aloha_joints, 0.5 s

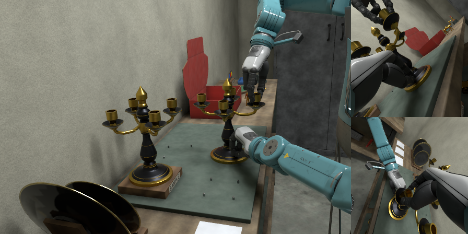R joints 110 34 -109 131 66 -44 43, 359 -19 200, 0 -1 -100, 43 90 -1, 9, tips 16 30 124, 15 64 125, 7 43 64. L joints 18 38 -57 110 -12 -8 43, 406 19 40, 41 -51 -76, -48 59 -65, 0, tips 13 -45 122, 19 -52 126, 4 -50 125. Torso joints 320. Camera 288 810 408, 34 -89 -30, -94 -33 -8
[0.310, 0.668, -0.987, 1.923, -0.207, -0.141, 0.743, 0.00, 0.013, -0.045, 0.122, 0.019, -0.052, 0.126, 0.004, -0.050, 0.125, 1.922, 0.595, -1.908, 2.278, 1.154, -0.772, 0.755, 0.09, 0.016, 0.030, 0.124, 0.015, 0.064, 0.125, 0.007, 0.043, 0.064, 0.320]

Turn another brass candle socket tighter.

[0.316, 0.662, -0.996, 1.907, -0.204, -0.146, 0.743, 0.00, 0.016, -0.057, 0.117, 0.019, -0.038, 0.120, 0.005, -0.045, 0.123, 1.877, 0.515, -1.839, 2.378, 0.907, -1.133, 1.387, 0.00, 0.020, 0.059, 0.112, 0.021, 0.032, 0.110, 0.007, 0.045, 0.063, 0.318]
